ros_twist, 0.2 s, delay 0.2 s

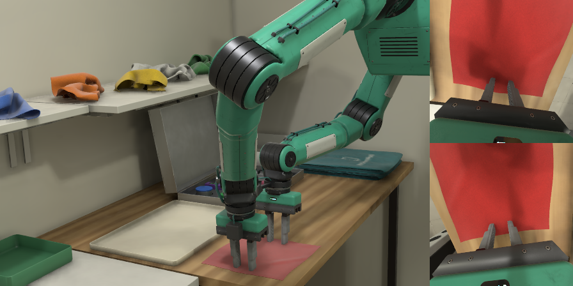R 327 194 14, -1 8 -100, 100 -3 -1, 29. L 332 368 14, 0 -7 -100, -100 3 0, 29. Base. Camera -279 1518 585, 50 -84 -21, -87 -50 -4

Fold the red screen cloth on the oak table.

right_twist: {linear: {x: 0.000, y: 0.000, z: 0.000}, angular: {x: 0.01, y: 0.01, z: 0.00}}
right_gripper: {position: 0.024}
left_twist: {linear: {x: 0.000, y: 0.000, z: 0.000}, angular: {x: 0.00, y: 0.00, z: 0.00}}
left_gripper: {position: 0.024}
cmd_vel: {linear: {x: 0.000, y: 0.000}, angular: {z: 0.00}}
